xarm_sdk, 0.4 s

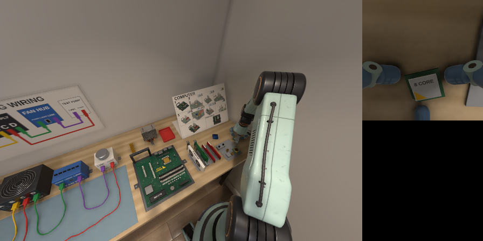R 313 -418 3, -3 -2 -100, 47 88 -3, 52, tips 0 -34 136, 29 17 135, -30 17 135. Base. Camera 43 172 697, 63 -34 -70, -47 -88 0
arm.set_servo_cartesian([312.9, -417.6, 3.1, -178.1, -1.0, 151.7])
arm.set_gripper_position(311)
arm.move_thumb(0.0, -34.3, 135.5)
arm.move_index(29.2, 17.1, 135.3)
arm.move_middle(-29.5, 16.5, 134.5)
base.move(0.0, 0.0, 0.0)

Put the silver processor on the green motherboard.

arm.set_servo_cartesian([312.6, -417.6, 1.5, -178.1, -1.1, 151.7])
arm.set_gripper_position(246)
arm.move_thumb(0.0, -29.5, 132.6)
arm.move_index(23.4, 13.7, 132.4)
arm.move_middle(-22.9, 13.4, 132.4)
base.move(-0.2, -0.1, 0.0)
